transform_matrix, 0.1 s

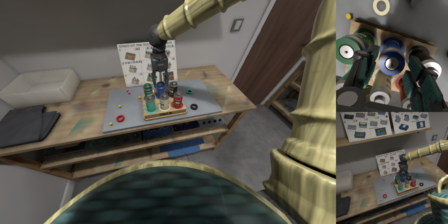R 692 19 988, 1 0 -100, 18 -98 0, 56. Camera 128 -3 1379, 65 -2 -76, -4 -100 0
matrix: 0.984 0.180 0.008 0.692 0.180 -0.984 -0.002 0.019 0.007 0.004 -1.000 0.988; gripper: 0.056

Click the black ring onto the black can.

matrix: 0.984 0.180 0.010 0.688 0.180 -0.984 -0.002 0.012 0.009 0.003 -1.000 1.016
